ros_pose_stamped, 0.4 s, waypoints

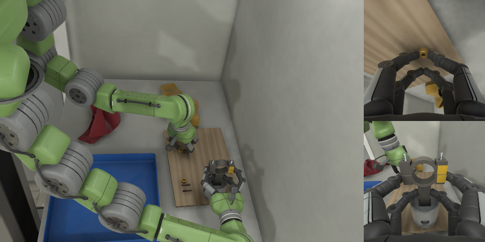R 583 -129 122, 6 99 -9, 100 -6 0, 66, tips 19 -42 146, 18 41 146, -18 17 146, -18 -17 146. L 511 72 32, 20 24 -95, -77 63 0, 12, tips 19 12 146, 18 -16 146, -18 -7 146, -18 4 146. Base. Camera 275 -760 1011, 18 69 -71, 98 -15 10
right_pose: {position: {x: 0.5826, y: -0.1288, z: 0.1219}, orientation: {x: -0.538, y: -0.508, z: -0.490, w: 0.461}}
right_gripper: {position: 0.0665}
right_thumb: {thumb_x: 0.0188, thumb_y: -0.0416, thumb_z: 0.1458}
right_index: {index_x: 0.0184, index_y: 0.0409, index_z: 0.1464}
right_middle: {middle_x: -0.0184, middle_y: 0.0166, middle_z: 0.1460}
right_ring: {ring_x: -0.0184, ring_y: -0.0171, ring_z: 0.1462}
left_pose: {position: {x: 0.5112, y: 0.0722, z: 0.0321}, orientation: {x: -0.423, y: 0.892, z: 0.069, w: 0.143}}
left_gripper: {position: 0.0121}
left_thumb: {thumb_x: 0.0188, thumb_y: 0.0122, thumb_z: 0.1459}
left_index: {index_x: 0.0184, index_y: -0.0159, index_z: 0.1457}
left_middle: {middle_x: -0.0184, middle_y: -0.0068, middle_z: 0.1460}
left_ring: {ring_x: -0.0184, ring_y: 0.0043, ring_z: 0.1461}
base: {forward: 0.0000, left: 0.0000, turn_left: 0.000}

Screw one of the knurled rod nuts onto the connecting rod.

right_pose: {position: {x: 0.5818, y: -0.1291, z: 0.1181}, orientation: {x: -0.535, y: -0.511, z: -0.492, w: 0.459}}
right_gripper: {position: 0.0519}
right_thumb: {thumb_x: 0.0185, thumb_y: -0.0128, thumb_z: 0.1385}
right_index: {index_x: 0.0194, index_y: -0.0020, index_z: 0.1314}
right_middle: {middle_x: -0.0174, middle_y: -0.0174, middle_z: 0.1270}
right_ring: {ring_x: -0.0184, ring_y: 0.0188, ring_z: 0.1263}
left_pose: {position: {x: 0.5184, y: 0.0615, z: 0.0543}, orientation: {x: -0.423, y: 0.892, z: 0.071, w: 0.143}}
left_gripper: {position: 0.0000}
left_thumb: {thumb_x: 0.0188, thumb_y: 0.0030, thumb_z: 0.1425}
left_index: {index_x: 0.0184, index_y: -0.0024, index_z: 0.1405}
left_middle: {middle_x: -0.0184, middle_y: 0.0070, middle_z: 0.1394}
left_ring: {ring_x: -0.0184, ring_y: -0.0101, ring_z: 0.1385}
base: {forward: 0.0001, left: 0.0000, turn_left: 0.000}
